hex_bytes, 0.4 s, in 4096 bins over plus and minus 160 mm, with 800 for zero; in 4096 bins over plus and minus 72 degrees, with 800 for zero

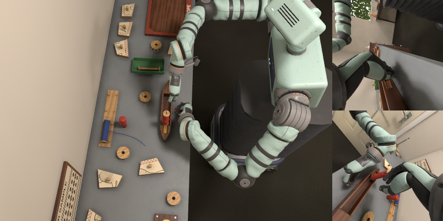R 57 1053 540, -19 98 0, -7 -1 -100, 14, tips 13 26 105, 18 53 105, 3 53 105. L 100 1194 538, -44 83 33, -40 15 -91, 0, tips 12 -33 105, 18 -39 104, 3 -43 104. Base. Camera 1213, 3 91 41, 100 -4 0

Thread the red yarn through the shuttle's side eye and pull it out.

7FF8037F28038077FFD278008008008008008008008008008697F9783815803822FF3800800800800800800800800800800800800
